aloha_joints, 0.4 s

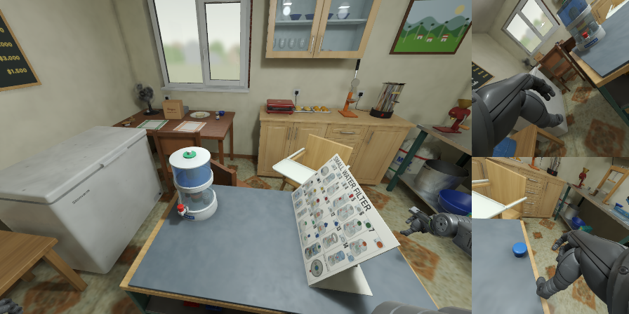R joints 123 117 -135 61 79 -29 39, 228 -799 89, 34 8 -94, 22 -98 0, 39, tips 13 4 97, 13 75 98, 5 37 62, -8 34 56, -18 33 50. L joints 79 93 -107 117 62 -10 16, 454 350 160, 29 -13 -95, -87 39 -32, 36, tips 12 -15 104, 20 -63 105, 5 -64 106, -8 -34 56, -18 -33 50. Torso joints 795. Base. Head -26 32. Camera 129 -42 668, 76 -37 -53, -44 -90 0
[1.374, 1.621, -1.863, 2.045, 1.087, -0.174, 0.281, 0.45, 0.012, -0.015, 0.104, 0.020, -0.063, 0.105, 0.005, -0.064, 0.106, -0.008, -0.034, 0.056, -0.018, -0.033, 0.050, 2.139, 2.040, -2.354, 1.070, 1.379, -0.502, 0.678, 0.49, 0.013, 0.004, 0.097, 0.013, 0.075, 0.098, 0.005, 0.037, 0.062, -0.008, 0.034, 0.056, -0.018, 0.033, 0.050, 0.795, 0.000, 0.000, 0.000, -0.452, 0.559]

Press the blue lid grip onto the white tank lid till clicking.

[1.370, 1.618, -1.862, 2.038, 1.108, -0.169, 0.261, 0.45, 0.013, -0.015, 0.104, 0.020, -0.063, 0.105, 0.005, -0.064, 0.106, -0.008, -0.034, 0.056, -0.018, -0.033, 0.049, 2.127, 2.042, -2.345, 1.084, 1.364, -0.502, 0.697, 0.49, 0.013, 0.004, 0.097, 0.013, 0.075, 0.098, 0.005, 0.037, 0.062, -0.008, 0.034, 0.056, -0.017, 0.033, 0.050, 0.795, -0.023, -0.046, 0.097, -0.451, 0.559]
